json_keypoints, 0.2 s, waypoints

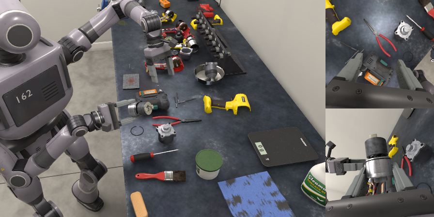R 441 185 150, 44 89 -7, 46 -29 -84, 54. L 442 375 191, 34 -12 -93, -24 -97 4, 75. Camera 990 -399 876, -43 60 -67, 82 58 0
{"right": {"points": [387.6, 77.5, 158.2, 423.6, 195.7, 181.0, 458.1, 173.8, 118.9]}, "left": {"points": [400.9, 389.4, 303.2, 429.9, 328.8, 193.0, 453.2, 421.0, 189.4]}}

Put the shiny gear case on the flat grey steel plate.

{"right": {"points": [387.1, 77.3, 158.6, 426.3, 193.3, 176.2, 454.4, 175.9, 126.2]}, "left": {"points": [389.4, 341.7, 312.4, 427.4, 271.3, 211.1, 442.0, 364.2, 196.7]}}
